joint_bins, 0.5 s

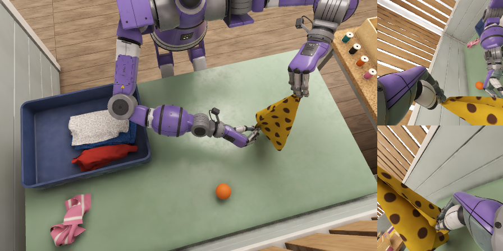R joints 85 27 -83 97 35 -8 107, 500 160 140, -22 94 -26, 97 23 0, 0, tips 13 42 125, 21 49 125, 2 50 126, -12 47 122. L joints 139 75 -77 119 98 -55 -20, 498 212 406, 57 0 -82, -41 86 -29, 0, tips 11 -48 121, 21 -44 123, 2 -51 126, -12 -47 121. Torso joints 406. Base. Camera 766 -184 1040, -36 10 -93, 25 97 1

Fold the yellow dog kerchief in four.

128 127 128 127 128 128 128 0 128 128 128 128 128 128 128 128 128 128 128 128 128 128 128 128 128 128 128 0 128 128 128 128 128 128 128 128 128 128 128 128 128 128 128 128
